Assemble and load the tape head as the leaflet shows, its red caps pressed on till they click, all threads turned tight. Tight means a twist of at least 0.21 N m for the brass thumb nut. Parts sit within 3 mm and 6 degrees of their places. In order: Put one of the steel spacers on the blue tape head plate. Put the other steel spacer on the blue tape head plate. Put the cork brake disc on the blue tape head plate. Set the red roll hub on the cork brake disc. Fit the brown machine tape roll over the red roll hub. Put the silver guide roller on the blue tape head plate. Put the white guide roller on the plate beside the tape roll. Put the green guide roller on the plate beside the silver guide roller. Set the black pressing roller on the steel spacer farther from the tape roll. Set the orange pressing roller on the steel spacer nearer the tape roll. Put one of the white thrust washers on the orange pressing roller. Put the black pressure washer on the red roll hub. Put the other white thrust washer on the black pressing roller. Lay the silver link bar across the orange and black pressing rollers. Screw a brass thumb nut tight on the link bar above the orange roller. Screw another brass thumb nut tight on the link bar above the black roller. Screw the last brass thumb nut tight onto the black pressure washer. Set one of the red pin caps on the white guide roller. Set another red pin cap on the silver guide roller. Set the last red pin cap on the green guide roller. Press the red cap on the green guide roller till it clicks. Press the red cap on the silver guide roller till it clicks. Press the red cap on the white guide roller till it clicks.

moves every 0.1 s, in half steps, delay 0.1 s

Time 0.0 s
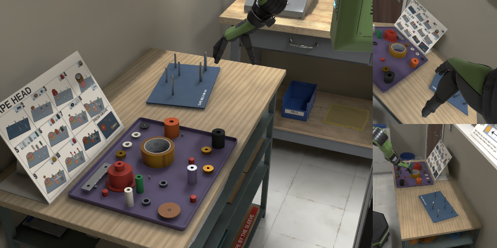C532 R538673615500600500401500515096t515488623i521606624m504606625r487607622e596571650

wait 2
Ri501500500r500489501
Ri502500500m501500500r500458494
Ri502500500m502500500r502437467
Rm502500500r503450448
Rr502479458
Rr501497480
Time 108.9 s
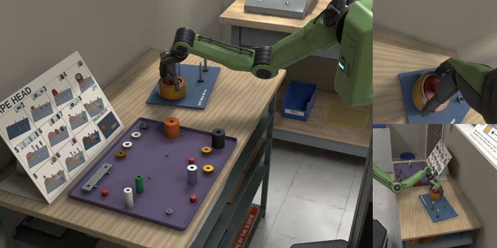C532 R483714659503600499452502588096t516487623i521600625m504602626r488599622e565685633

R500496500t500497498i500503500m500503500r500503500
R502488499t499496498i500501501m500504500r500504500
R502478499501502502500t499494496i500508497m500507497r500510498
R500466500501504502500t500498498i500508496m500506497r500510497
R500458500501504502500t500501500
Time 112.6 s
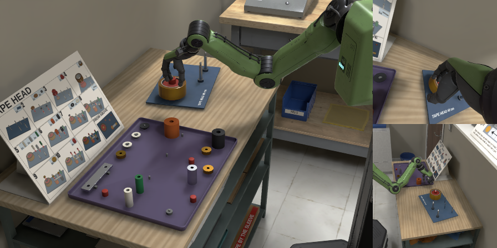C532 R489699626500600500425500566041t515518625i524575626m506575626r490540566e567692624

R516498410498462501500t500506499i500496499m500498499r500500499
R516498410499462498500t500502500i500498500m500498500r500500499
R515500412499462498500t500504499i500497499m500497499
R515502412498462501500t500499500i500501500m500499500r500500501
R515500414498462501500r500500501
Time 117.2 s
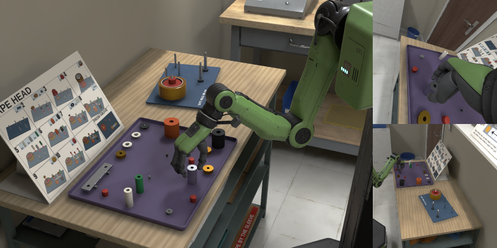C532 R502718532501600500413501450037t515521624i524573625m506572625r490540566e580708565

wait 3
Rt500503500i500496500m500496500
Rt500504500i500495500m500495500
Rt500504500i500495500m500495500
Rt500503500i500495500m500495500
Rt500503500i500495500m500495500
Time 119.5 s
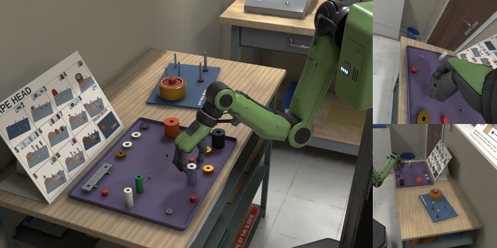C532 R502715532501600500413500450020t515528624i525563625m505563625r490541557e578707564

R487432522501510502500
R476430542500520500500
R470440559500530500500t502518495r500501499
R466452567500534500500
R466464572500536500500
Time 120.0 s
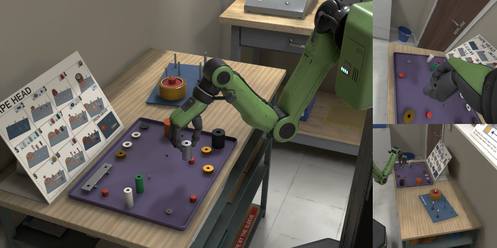C532 R496698544500600500405500468020t515528624i525563625m505562625r490543555e565702571

R465472574500536500500
R467478573500536500500
R468482575500536500500
R469486575500536500500
R472490576500536500500
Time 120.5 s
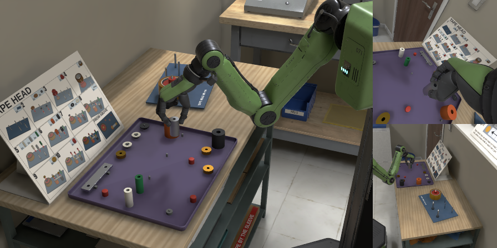C532 R488692562500600500400500499020t515528624i525563625m505562625r490543555e555697586

R473494578500536500500
R473496578500536500500
R473496578500536500500
R475498579500536500500
R478500580500536500500
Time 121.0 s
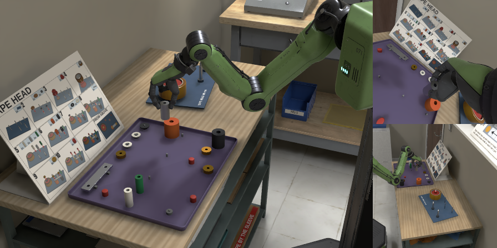C532 R480691584500600500407500536020t515528624i525563625m505562625r490543555e551692601

R480500579500536500500
R481498581500536500500i497489497m501492497
R483498582500536500500
R483498582501536502500
R486498583501536502500
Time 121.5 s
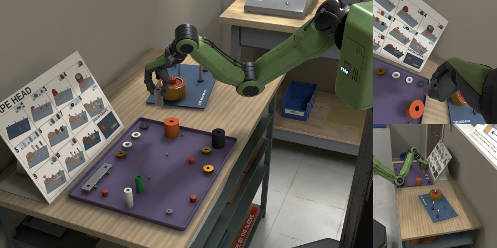C532 R475691603500600500422500563020t515528624i524563625m506563625r490543555e549686613

R486500583500536500500
R486500585500536500500
R490498588500536500500
R491498590502536499500
R493500595500536500500
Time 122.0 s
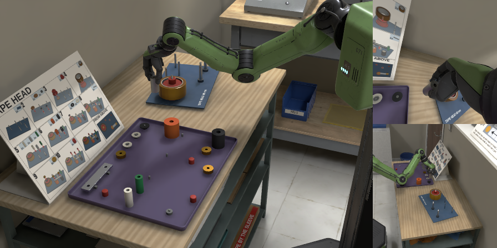C532 R471691626500600500448500585020t515528624i523563625m507563625r490543555e547678622

R492500600501536502500
R496500605503534501500
R498500608502532499500
R500500608500528500500
R502500603501524502500
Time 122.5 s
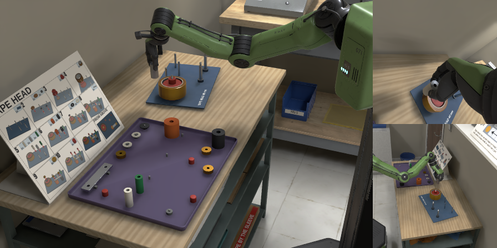C532 R470691654501600500477501597020t515528624i523563625m507563625r490543555e545668630

R504502591503516501500
R505502578502510499500
R504500559
R504500542501502502500
R501502525501502502500
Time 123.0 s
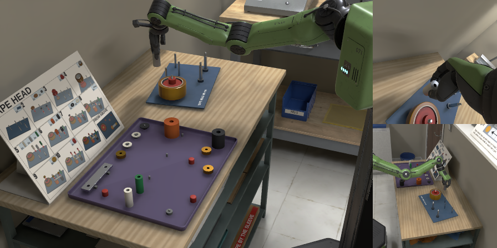C532 R470692676500600500489500599020t515528624i523563625m507563625r490543555e544661634

R501502514
hold
hold
hold
hold
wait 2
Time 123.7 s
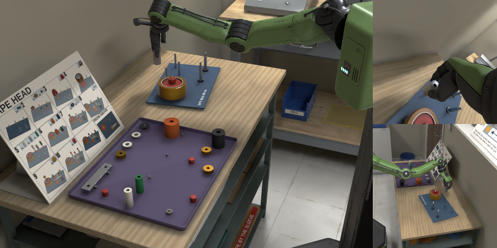C532 R471692678500600500489500599020t515528624i523563625m507563625r490543555e544660635

hold
B500500495
B500500481
R503498501 B500500463
R504498505500500500500 B500500453
B500500456
B500500471
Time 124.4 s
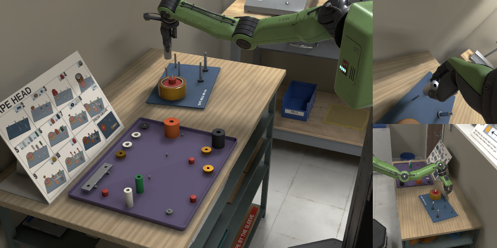C532 R488692698500600500502500600020t515528624i523563625m507563625r490543555e555660645

R498498494
R496498491
R498500494
hold
hold
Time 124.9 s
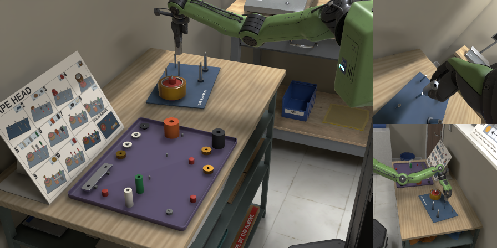C532 R490692700500600500503500600020t515528624i523563625m507563625r490543555e557660647

hold
hold
R499508498
R499518498
R499524498
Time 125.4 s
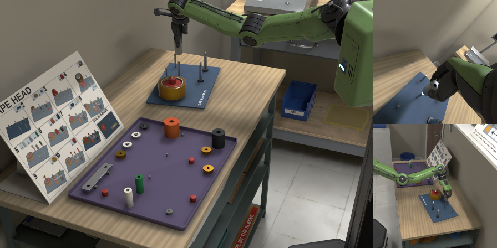C532 R490694700500600500503500600020t515528624i523563625m507563625r490543555e557661646

R500524500
R500518500
R499510498
R499506498
hold
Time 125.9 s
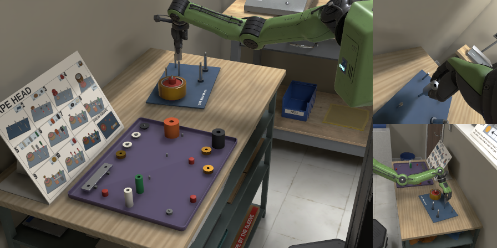C532 R490699700500600500504500600020t515528624i523563625m507563625r490543555e557663646

hold
hold
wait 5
R502502499501504502500
R504504500501508502500
R504504500501506502500
